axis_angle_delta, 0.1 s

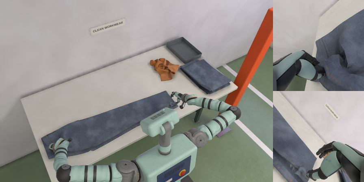R 466 -417 113, 31 2 -95, 95 5 31, 48, tips 13 9 105, 18 70 105, 4 69 105. L 555 509 31, 0 0 -100, -82 -57 0, 3, tips 13 -31 105, 17 -47 106, 3 -47 105. Base. Camera -381 490 1554, 55 -36 -75, -52 -85 3

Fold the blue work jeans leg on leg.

right position: 0.0 0.0 0.0; gripper: 4.8; thumb: 0.0 0.0 0.0; index: 0.0 0.0 0.0; middle: 0.0 0.0 0.0
left position: -0.2 0.8 0.0; rotation: 0.00 0.01 -1.00 5.0; gripper: 0.0; thumb: 0.0 -0.2 -0.1; index: 0.0 0.2 0.0; middle: 0.0 0.0 0.0
base: 0.0 0.0 0.0
